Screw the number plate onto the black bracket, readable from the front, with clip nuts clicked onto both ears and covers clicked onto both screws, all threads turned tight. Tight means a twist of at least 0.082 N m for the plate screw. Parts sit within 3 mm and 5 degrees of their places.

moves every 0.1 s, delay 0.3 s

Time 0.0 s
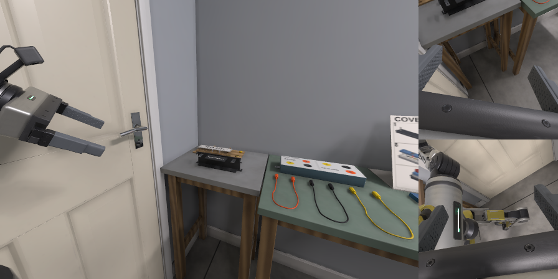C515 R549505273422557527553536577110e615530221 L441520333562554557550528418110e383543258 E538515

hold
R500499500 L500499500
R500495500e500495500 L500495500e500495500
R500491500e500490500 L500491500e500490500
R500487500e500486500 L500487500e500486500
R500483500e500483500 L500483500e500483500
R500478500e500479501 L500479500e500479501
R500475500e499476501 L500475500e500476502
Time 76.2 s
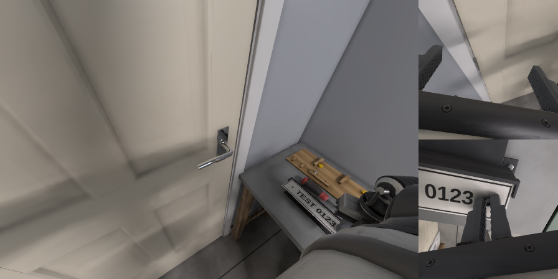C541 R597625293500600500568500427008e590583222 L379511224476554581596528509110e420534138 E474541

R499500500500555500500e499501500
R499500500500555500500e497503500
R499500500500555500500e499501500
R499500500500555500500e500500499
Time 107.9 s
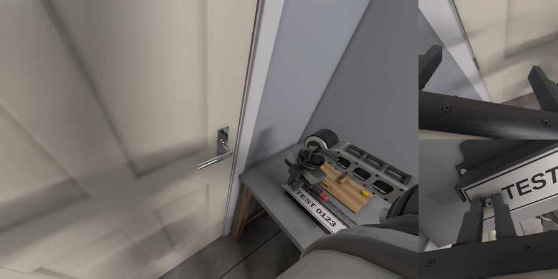C541 R575625329500600500553500415015e613567268 L379511224476554581596528509110e421534139 E474541

R500500500500445500500
R500500500500445500500
R500500500500445500500
R500499501500445500500
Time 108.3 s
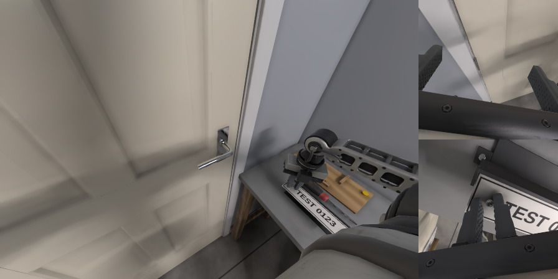C541 R575625329500600500598500482015e616558272 L379511224476554581596528509110e421534139 E474541

R500499500499445500500
R500500500499445500500
R500500500500445500500
R500500500500445501500e500498501
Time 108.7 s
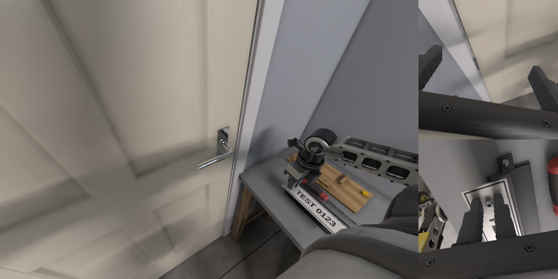C541 R575625329500600500580500560015e618552275 L379511224476554581596528509110e421534139 E474541

R500500500500445500500
R500500500500445500500e500503498
R500500500500444500500
R500500500500444500500e499503499
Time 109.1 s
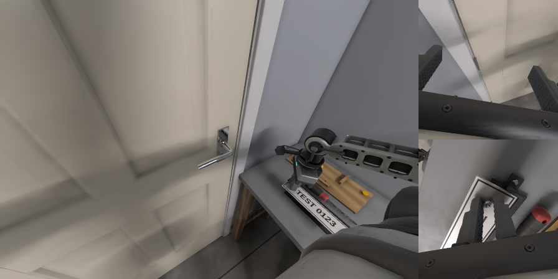C541 R575625329500600500510500599015e618549276 L379511224476554581596528509110e421534139 E474541

R500500500500445500500
R500500500499445500500e500501500
R501500500499445500500e500501500
R500500500500445500500
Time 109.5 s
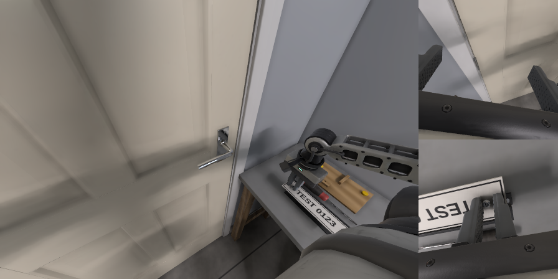C541 R575625329500600500433500574015e618550276 L379511224477554581596528509110e421534139 E474541

R500500500500445500500e500500500
R500500500500448500500
R500500500500468500500
R500500500500488500500
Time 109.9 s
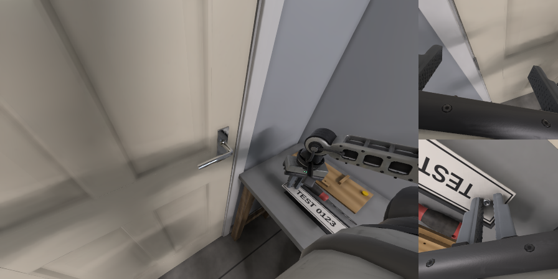C541 R575625329500600500400500501015e618550276 L379511224476554581596528509110e421534139 E474541

R500500500500498500500
R500500500500500500485
hold
hold
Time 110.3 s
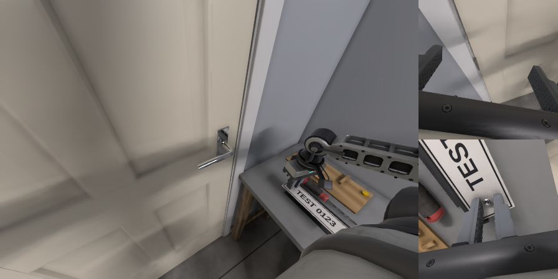C541 R575625329500600500404500472015e618549276 L379511224476554581596528509110e421534139 E474541

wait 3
R499500500500523500500
R499500500500547500500
R499500500500555500500
R499500500500556500500e497518491
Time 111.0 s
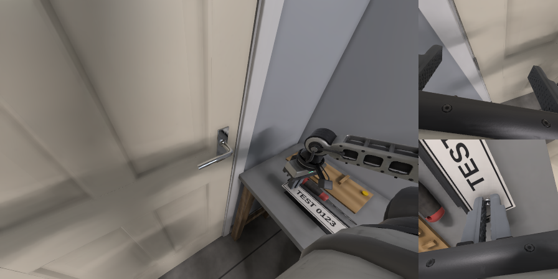C541 R575625329500600500403500476008e618549276 L379511224476554581596528509110e420534139 E474541

R498500500501556500500
R498500500501556501500
R498500500501556501500
R497500500501556501500
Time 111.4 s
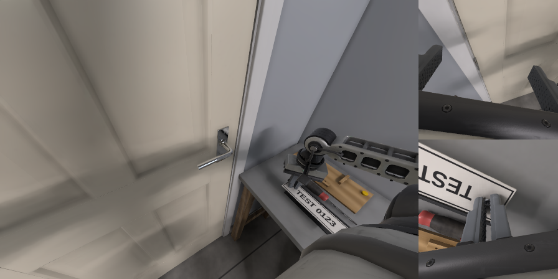C541 R575625329501600499416501554008e617556273 L379511224476554581596528509110e420534139 E474541

R497500501501556501500
R497500501501556501500e489524491
R497500501501556501500
R497500502501556501500
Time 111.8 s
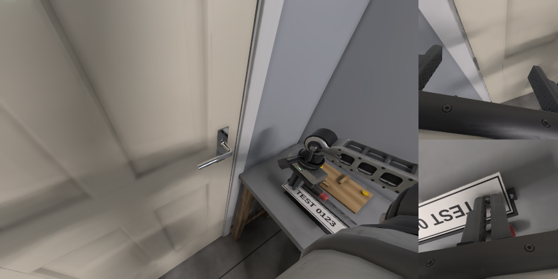C541 R575625329501600499483501599008e614564270 L379511224476554581596528509110e420534139 E474541

R497500502501556501500e485526492
R497500502502556501500
R497501503502556500500e490514496
R498501503501556500500e498502500
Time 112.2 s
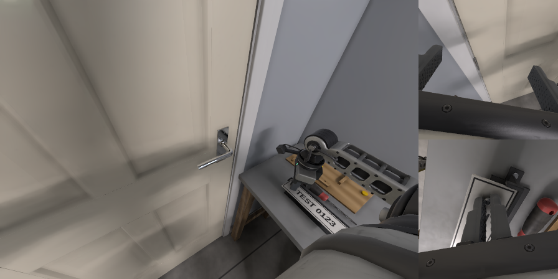C541 R575625329501600499561501579008e609574266 L379511224476554581596528509110e420534139 E474541

R498501503501556500500e500500500
R498501503502556500500e498503499
R499501503502556500500e498503499
R499500503502556500500e499501500
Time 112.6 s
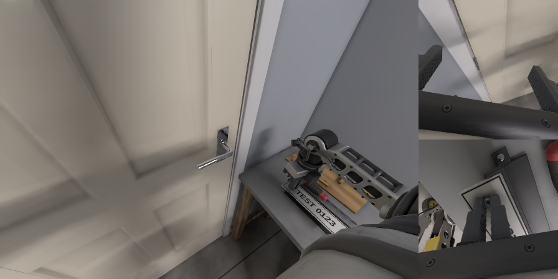C541 R575625329500600499600500508008e607577266 L379511224476554581596528509110e420534139 E474541

R499500503501556500500e500500500
R500500503501556500500e498502500
R500500503501556500500e500500500
R500500502501556500500e501499500
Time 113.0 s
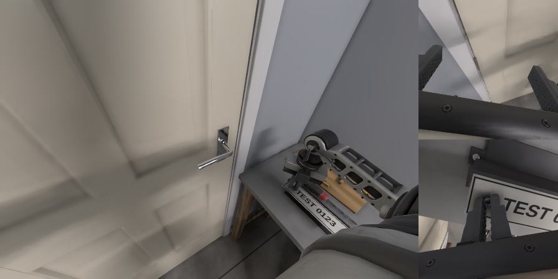C541 R575625329500600499574499432008e606578265 L379511224476554581596528509110e420534139 E474541

R500500502501556499500e502498500
R501500502501552499510
R501500501501533500507e494507498
hold
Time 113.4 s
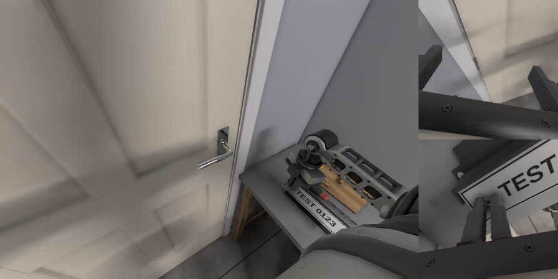C541 R575625329500600499500499400008e606578265 L379511224476554581596528509110e421534139 E474541

R500501500500502500500
R500500500500497500500
R500500500500477500500
R500500500500456500500
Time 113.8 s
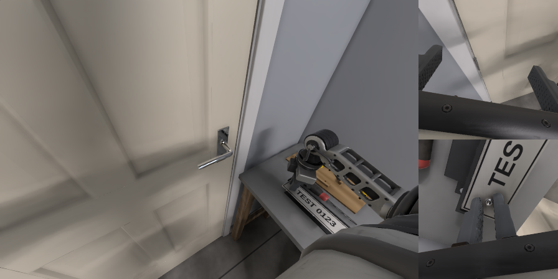C541 R575625329500600500461500408015e605580264 L379511224476554581596528509110e421534139 E474541

R500500500500447500500
R500500500500445500500
R500500500500445500500
R500500500500445500500
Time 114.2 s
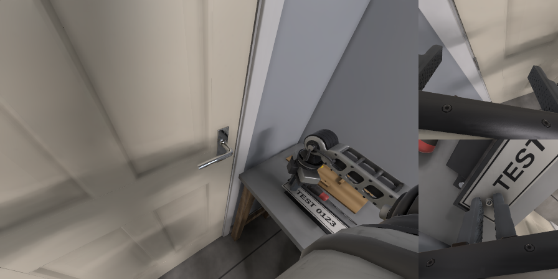C541 R575625330500600500504500400015e610573266 L379511224476554581596528509110e421534139 E474541

R500500500500445500500
R500500500500445500500
R500500500500445500500
R500500500500445500500
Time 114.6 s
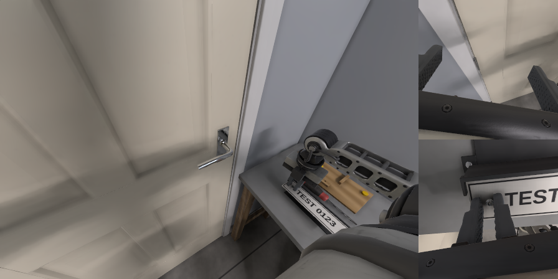C541 R575626329500600500576500435015e615563270 L379511224476554581596528509110e421534139 E474541

R500500500499445500500
R500500500499445500500
R500500500500445500500
R500500500500444500500
